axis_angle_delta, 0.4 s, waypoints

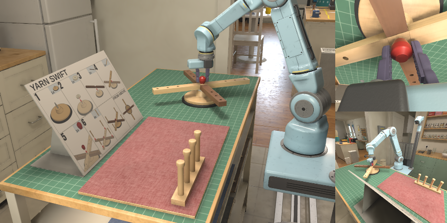R 479 -140 99, 0 0 -100, 89 46 0, 29. Base. Camera 152 1213 551, 32 -86 -40, -94 -34 -2

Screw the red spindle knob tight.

position: -0.1 0.4 0.0; rotation: 0.00 0.00 -1.00 14.3; gripper: 1.9
base: 0.0 0.0 0.0
